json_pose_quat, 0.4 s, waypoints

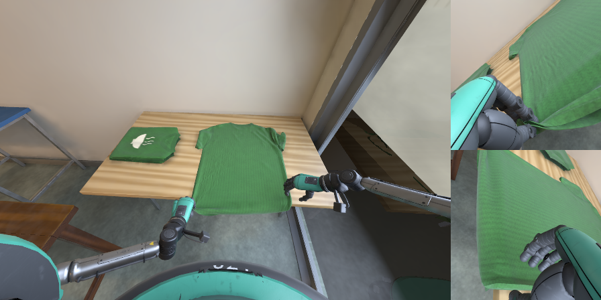R 401 -275 865, 2 4 -100, 45 89 5, 41, tips 15 19 124, 21 75 125, 4 75 125, -13 76 121, -27 77 109. L 346 162 819, 34 1 -94, -94 0 -34, 0, tips 14 -40 124, 22 -51 126, 5 -51 127, -12 -47 121, -28 -49 109. Base. Head 3 46. Camera 85 4 1465, 69 4 -72, 5 -100 0
{"right": {"position": [0.401, -0.275, 0.865], "rotation": [0.003, 0.232, 0.972, 0.023], "gripper": 0.041, "thumb": [0.015, 0.019, 0.124], "index": [0.021, 0.075, 0.125], "middle": [0.004, 0.075, 0.125], "ring": [-0.013, 0.076, 0.121], "little": [-0.027, 0.077, 0.109]}, "left": {"position": [0.346, 0.162, 0.819], "rotation": [0.129, -0.696, 0.696, -0.119], "gripper": 0.000, "thumb": [0.014, -0.040, 0.124], "index": [0.022, -0.051, 0.126], "middle": [0.005, -0.051, 0.127], "ring": [-0.012, -0.047, 0.121], "little": [-0.028, -0.049, 0.109]}, "base": [0.000, 0.000, 0.000], "head": [0.051, 0.798]}

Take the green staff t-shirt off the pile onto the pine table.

{"right": {"position": [0.407, -0.275, 0.847], "rotation": [-0.001, 0.043, 0.999, -0.001]}, "left": {"position": [0.345, 0.162, 0.819], "thumb": [0.022, -0.082, 0.099], "index": [0.017, -0.025, 0.112], "middle": [0.005, -0.036, 0.118]}}
